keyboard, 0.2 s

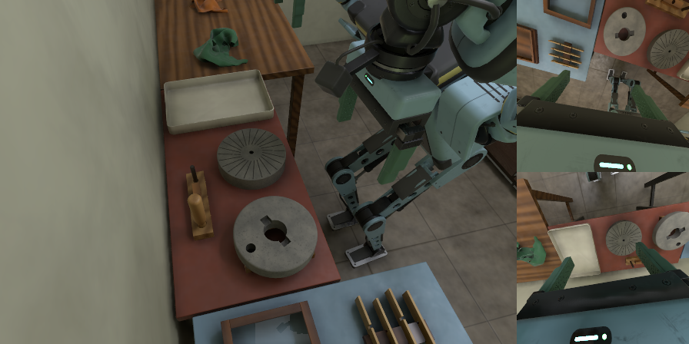R 63 350 740, 0 100 0, 29 0 -96, 110. L 143 324 304, 0 100 0, -29 0 96, 110. Base. Camera 751, -1 79 61, 100 1 0

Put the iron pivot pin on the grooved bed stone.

B 11 20 1.1
